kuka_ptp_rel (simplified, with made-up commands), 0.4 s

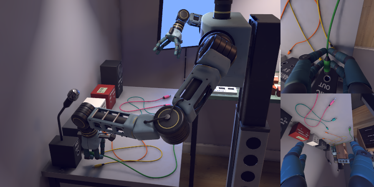R joints 112 131 -103 138 118 -79 -145, 291 -320 296, 31 60 -74, -89 46 0, 112, tips 19 -66 131, 19 66 131, -19 66 131, -19 -66 131. L joints 30 46 -35 81 -108 82 105, 489 280 58, 0 -34 -94, -1 94 -34, 0, tips 19 8 131, 19 -8 132, -19 -14 131, -19 14 131. Torso joints 751. Base. Camera 137 1140 717, 18 -89 -41, -98 -19 -2

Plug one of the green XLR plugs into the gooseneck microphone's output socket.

L: PTP_REL {A1 3.25, A2 -2.60, A3 -0.92, A4 -4.92, A5 -0.53, A6 0.97, A7 -1.32}
L: GRIP(0.0)
